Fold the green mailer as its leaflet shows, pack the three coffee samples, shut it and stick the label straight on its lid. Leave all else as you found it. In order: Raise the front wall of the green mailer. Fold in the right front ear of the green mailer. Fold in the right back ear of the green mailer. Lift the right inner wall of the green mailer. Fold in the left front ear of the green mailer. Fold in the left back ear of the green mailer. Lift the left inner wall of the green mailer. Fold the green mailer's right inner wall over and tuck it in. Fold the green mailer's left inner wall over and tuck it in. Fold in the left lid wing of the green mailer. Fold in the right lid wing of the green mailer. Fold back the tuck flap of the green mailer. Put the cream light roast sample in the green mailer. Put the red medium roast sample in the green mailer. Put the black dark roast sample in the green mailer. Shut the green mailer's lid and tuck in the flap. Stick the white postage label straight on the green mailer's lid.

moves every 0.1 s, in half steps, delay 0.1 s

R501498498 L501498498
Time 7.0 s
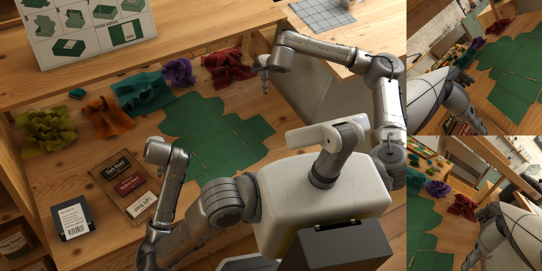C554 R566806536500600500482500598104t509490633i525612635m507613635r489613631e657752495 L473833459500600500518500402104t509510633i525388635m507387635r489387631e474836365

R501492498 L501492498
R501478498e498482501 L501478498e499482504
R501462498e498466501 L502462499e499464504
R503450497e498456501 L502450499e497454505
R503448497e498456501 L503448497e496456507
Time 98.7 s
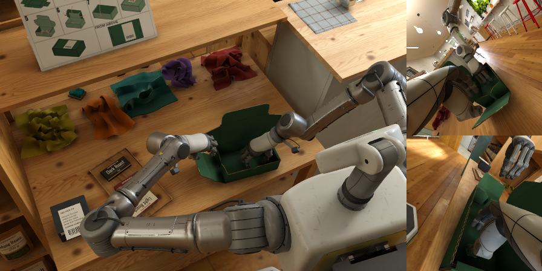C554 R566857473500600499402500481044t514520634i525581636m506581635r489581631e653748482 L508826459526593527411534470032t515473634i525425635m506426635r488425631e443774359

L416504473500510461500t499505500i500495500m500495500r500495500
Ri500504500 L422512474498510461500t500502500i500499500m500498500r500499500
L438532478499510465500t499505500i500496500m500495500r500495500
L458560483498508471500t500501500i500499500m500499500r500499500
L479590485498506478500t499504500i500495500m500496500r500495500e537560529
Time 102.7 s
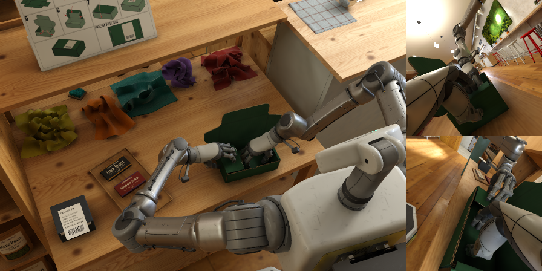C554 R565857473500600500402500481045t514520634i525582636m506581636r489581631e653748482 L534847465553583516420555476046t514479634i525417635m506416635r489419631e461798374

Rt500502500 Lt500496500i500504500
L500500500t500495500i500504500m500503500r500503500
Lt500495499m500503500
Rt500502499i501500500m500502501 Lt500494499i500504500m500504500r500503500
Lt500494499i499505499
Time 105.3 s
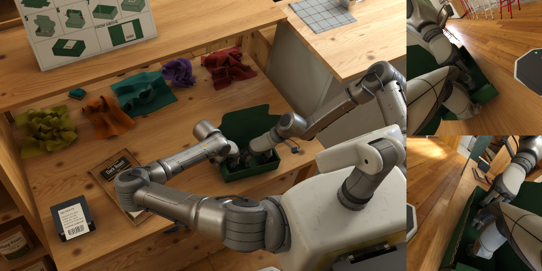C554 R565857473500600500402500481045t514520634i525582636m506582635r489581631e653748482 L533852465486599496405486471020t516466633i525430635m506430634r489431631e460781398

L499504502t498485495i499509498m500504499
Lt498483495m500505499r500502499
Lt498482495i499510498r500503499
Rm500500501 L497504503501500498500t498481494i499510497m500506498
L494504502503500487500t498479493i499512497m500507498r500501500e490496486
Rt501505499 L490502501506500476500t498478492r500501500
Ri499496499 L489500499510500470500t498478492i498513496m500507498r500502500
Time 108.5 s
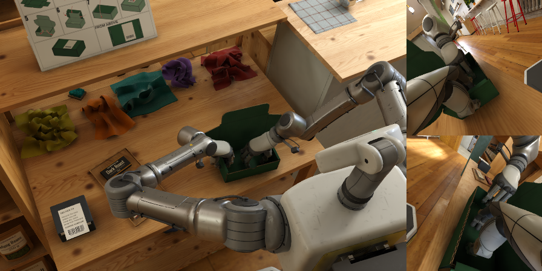C554 R565857473500600500402500481041t514523634i525581636m507581636r489581631e653748482 L531851465507600502404507472004t517459632i525439634m507439633r489439630e455778392

Rt499491500 L502506501t497495498i499502499m500501499r500501500
Rm500503500 L502504501501500502500t500499500i499500500m499500500r500500499
Rt498491500 Lt500500499m500499500r500499500
Rt498491501m500504501 Lt500500499i500499500
Rt498490501 Li500499500m500499500r500498500
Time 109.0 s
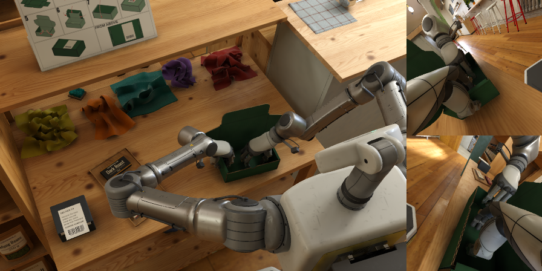C554 R565857473499600500402499481043t514522633i525581635m507581635r489581631e653749482 L531852465507600502404507472007t517462632i524438634m506438633r489438630e455778392

Lt500501500i500497500m500497500r500497500
Rt498489501
L502494499t500501500
Rt498488501 L502462499t500501500i500501500
L498430501i500501500r500499500
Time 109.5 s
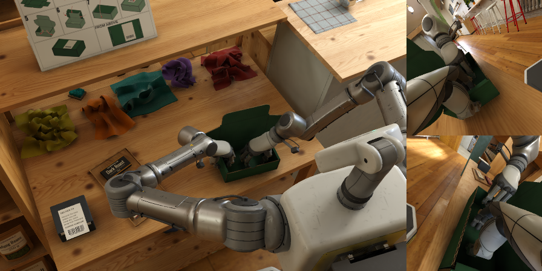C554 R565857473500600500402499481043t514522634i525581635m507581635r489581631e653748482 L531849465507600502404507472012t516463632i524435634m506435633r489435630e454777392

L483428498501500496500
Rt498487501 L471452493501500489500t499503501i501498500m500498501r500497500
L476488494i501497500r500497501
L489520497t499504502i501496501m500497502r500497501
Rt498487501 L500530500i500497501m500497501r500498501
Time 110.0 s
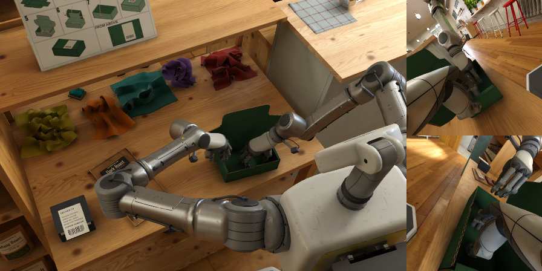C554 R565857473500600500402500481044t514521634i525581635m506582635r489581631e653748482 L526840465511599503405512472017t516466633i525433634m507433634r489432631e450772388

Ri500502501 L504524501i500497501m500498501
L502530499m500497501r500499500
R508520500t498488501m500502501 L500536500i500495503
Ri501502500 L498538501499500502500i500493503m500495502
Rt498490501m500501501 Li501492504m500494503
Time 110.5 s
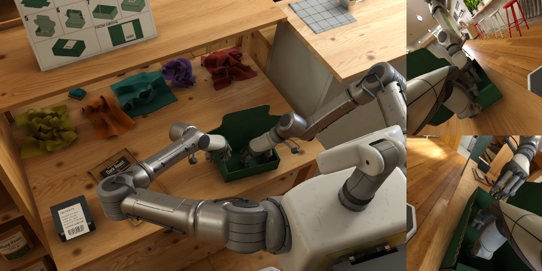C554 R565857473500600500402500481047t513519634i524581636m506582636r489581631e653749482 L527841465513599504405514472016t516468634i524436633m506435633r489430631e450773388

Li501490504m500493503
Li501489505m501492504
Rt499491500m500501501 Li501488505
Li501488505m501491504
Rt499492500m501501501 L500532500497498505500i501487504m500491504
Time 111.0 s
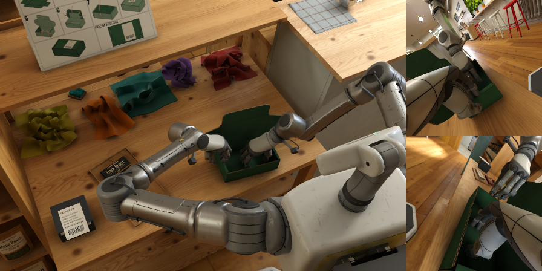C554 R565857473500600501402500481047t513518635i525581635m506582635r489581631e652748482 L527841465514599505405515472018t516468634i525435634m507433634r489430631e450773388

L499502498497496505500i501486504m500491503e496490501
Rt500502500i500498500m500499500 L498468499495494504500t500501500i501485504m500490503r500499500
Rt501509498i500495499m500497499 L493458496493484498500i501487502
Rt501516497i499492499m500495499 L482464488492474492500i500503499m500503499
Rt501516497 L477480484489468489500t500501500i499508498m500505498r500499500
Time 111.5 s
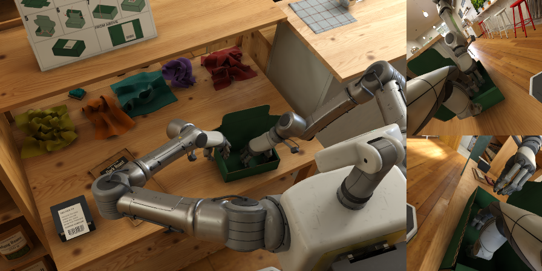C554 R565857473500600500402500481044t514521633i526583635m506579635r489581631e653748482 L524835464516599501409515460030t515469634i526421638m507424637r489429631e447768384

Rt501514498i499489499 L475484486488468487500t500501500i499508498m500505498
Rt499503500i499492500m500501500 L475488486490468486500t500502500r500499500
Rt498487502i500500501m500505501 L476488488490466488500i500501499r500499500
L476488490488466487500m500499500r500499500
Rt497485502i500501501m500503501 L478490494488466487500t500501500i500499500r500498500
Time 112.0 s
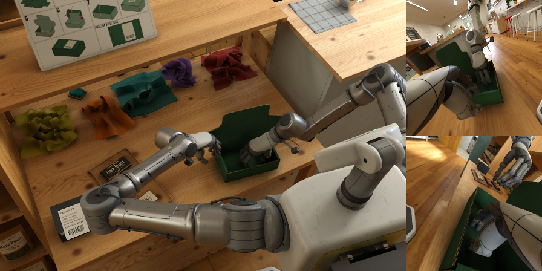C554 R565857473498600499402498481032t516531632i525581635m506579635r489581631e655750482 L518831460527596498426519436026t515470634i525429636m507428636r489428631e443766375

Rt497486502m500502501 L478492502490466486500t500501500i500499500
Rt497486502 L477494508490468486500t500501500i500498500m500499500
Rt497485502m500502501 L477496515489468489500t500501500i500499500
Rt497485502 L478498518489466489500t500501500i500499500m500499500r500499500
Rt497484502m500503501 L480498518490466486500t500501500i500499500m500499500
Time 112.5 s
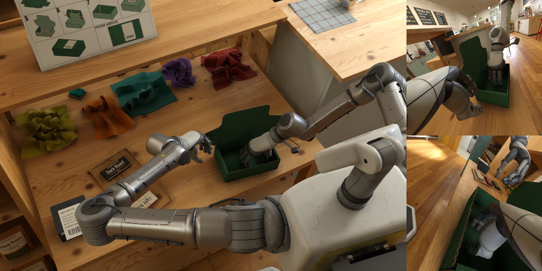C554 R565857473499600499402499481039t514525633i525581635m506580635r489581631e654749482 L512829463540592498454519413029t515472634i525427636m507427636r489426631e441766366

Rt497484501 L480498518490466486500t500501500r500499500
Rt497483501 L480496518490466488500t500501500i500499500m500499500r500499500
Rt497483501i499501500 L480498518489468489500t500501500i500499500
Rt497485501 L480498518489468489500t500502500m500499500r500499500
L481498520490466486500i500499500
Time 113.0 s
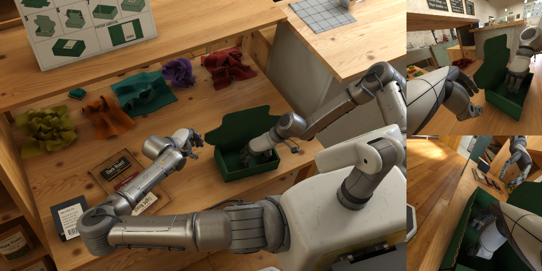C554 R565857473500600500402500481043t514521634i525581635m506580635r489581631e653749482 L506828467551586503484513402031t515473634i525425636m507426636r489425631e443772361

Rt497485501m501503501 L483500528490466486500i500499500m500499500r500499500
L486506539490466488500t500501500i500499500m500499500r500499500
Rt498485500i500501500 L493512558489466489500t500501500i500499500m500498500r500499500
Rm501504500 L499516573490468488500r500499500
L515516569494476485500
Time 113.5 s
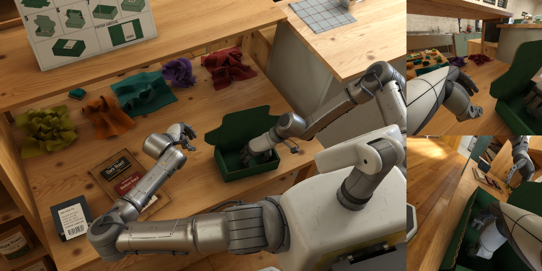C554 R565857473500600500402500481045t513519634i524581635m507581635r489581631e653748482 L503829478558581511513504401034t514474634i525424636m507424636r489424631e447782362

L531512552497484482500
Ri501501501m500502501 L544508533500492479500
Rt498489501 L550504522505498480500
Rt498490501m499501501 L538500510505502486500
Rt499492501 L520500505502502493500
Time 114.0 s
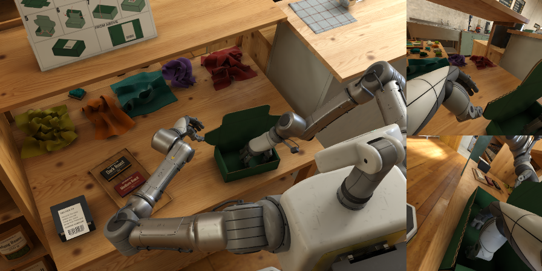C554 R565857473500600500402500481050t513516634i525581636m507583635r489581631e653748482 L512832489570570516522499403035t514475634i525424636m507423636r489423631e456794371

Rt499493500m499500501
Rt499494500 L504500501
Rt499495500m499499501
Rt499496500
Rt499497500
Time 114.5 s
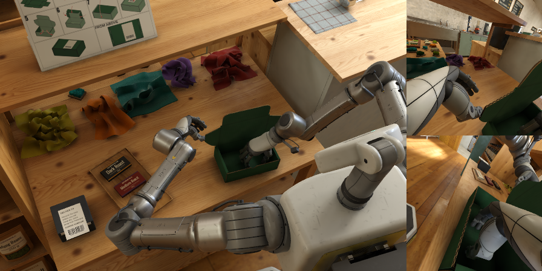C554 R565857473500600500402500481050t513516634i525581636m506583636r489581631e653748482 L513831489571568516522500402035t514475634i525424636m507423636r489423631e457795371

hold
Rt500498500m500498500 Lt500501500
Rt500499500 L504500501
Rt500500501
Rt500501500m500497500
hold
Rt500501500i500500499
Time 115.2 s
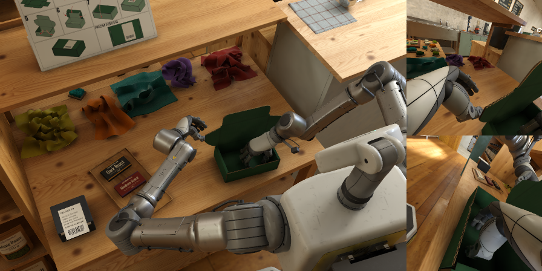C554 R565857473500600500402500481049t513517634i525582636m506582635r489581631e653748482 L513831489571568516522500402035t514475634i525424636m507423636r489423631e457795371

Rt500502500 L508500490501498496500
Rt500503500m500497500 L514500469503498489500
Rt501504500i500499500 L526500458506498484500e502518456
L537500461505496480500
Rt501505501 L546500473505496480500
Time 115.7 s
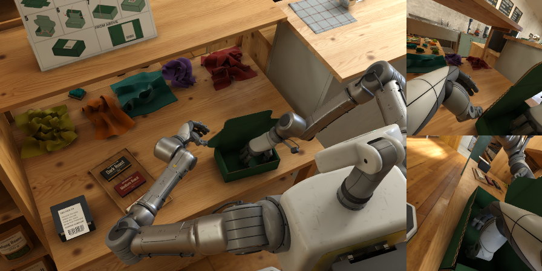C554 R565857473500600500402500481049t513517634i525582635m506582635r489581631e653748482 L517831483577562519523500403034t515474634i525424636m507423636r489423631e457797366

Rt501506501i500499501 L552496486504496484500
L553494496501496489500t500502501i500501500m500501500r500502500
Rt501507500m500497501 L547494504t500494499i500505499m500503499
L536494509501498498500t501486497i499509498m500505498r500505500
Rt501507499i500498500 L526496511t502475492i499515496m500508497
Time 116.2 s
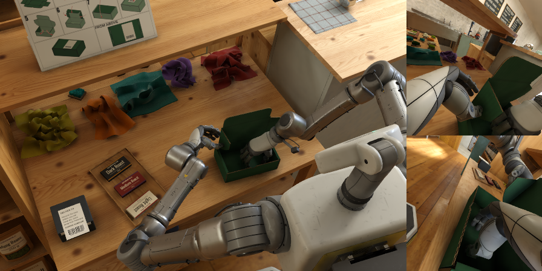C554 R565857473500600500402500481047t513518635i525583636m506580636r489581631e653748483 L528830481582553522526500403029t515471634i525427635m507425635r489425631e465807361

Ri499497500 L522496511t502480494m500507498r500505500
Rt501508499 L520496511t500488496i499508498m500504499r500504500
Rm501500500 L518496512t499492498i499509498m500503500r500505500
Rt502509499 L513496511t499492498i499509498m500503500r500504500
Ri500497500m501501500 L510496508t499491498i499508498m500504500r500503500
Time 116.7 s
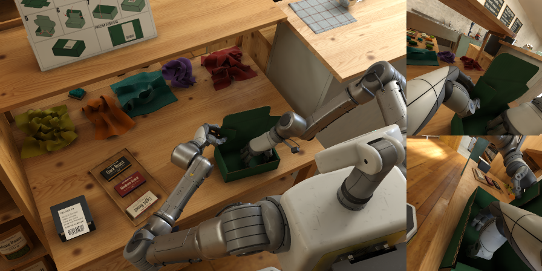C554 R565857473500600500402500481047t513518635i525582636m507579635r489581631e653748482 L532830483582553523527500404005t518456630i524437633m507433633r489432631e469810363

Rt502510498 L508498506t499489497i499508498m499504500r500503500
Ri500496499m500502500 L510498506t499488495i499510497m499504499r500503500
Rt502509499 L510500506t499486494i499512496m500505499r500504500
Ri500497500m499503501 L510500506t499485493i499513495m500505498
Rt500503500m499503501 L508500506t499483493i499513495m500505499
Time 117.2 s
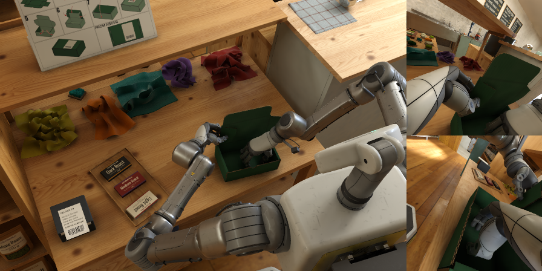C554 R565857473499600500402499481039t514525633i525581635m507579635r489581631e654749482 L533829484582553523527500404001t518455631i523438633m506437633r489437631e470811364

Rt500502500m499504501 Lt499483493i499514495m500505498r500505498
Rt500501500 Lt499482492
Rt500501501 Lt499481492m500506498
Rt500500501m500504501 Lt498481492i498514495r500503499
Rt500499501i500498501 Lt498481492
Rt500498501 Lt498481492
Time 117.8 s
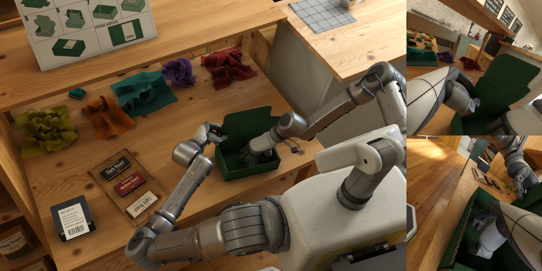C554 R565857473500600500402500481040t514524634i525581635m506581635r489581631e653749482 L532829484582553523527500404000t518455631i524439634m507438634r489438631e470811365

Rt499497501 Lt498481492i499514494
Rm501502501 Lt498481492
Rt499496501 Lt497481492
Ri501500500m501501501 L506500500498502501500t496487495i499509497m500504498r500502499
Rt499495501 L506500500498504501500t495492497i499506498m500502499
Rt499494501 L504500501t497496499i500503499m500501500r500501500
